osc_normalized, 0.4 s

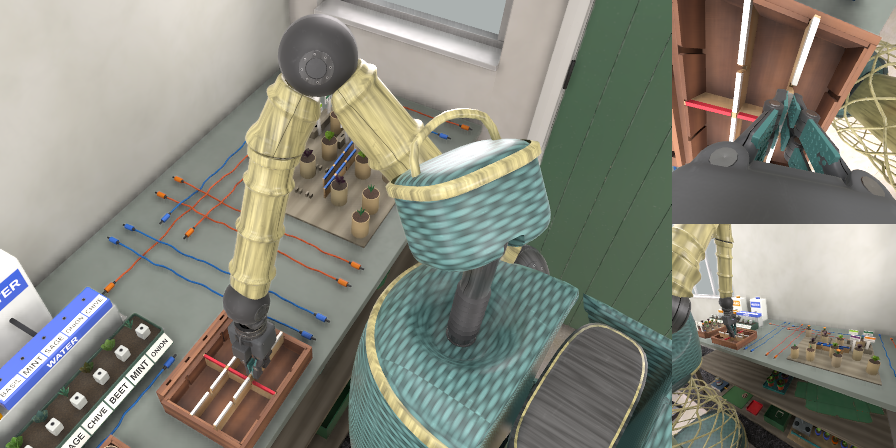R 432 70 869, -1 0 -100, -99 -16 1, 4. Base. Camera -104 493 2060, 41 -53 -75, -78 -62 1

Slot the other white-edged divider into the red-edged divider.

[0.003, -0.002, -0.062, 0.000, 0.000, 0.000, 1.00, 0.000, 0.000, 0.000]
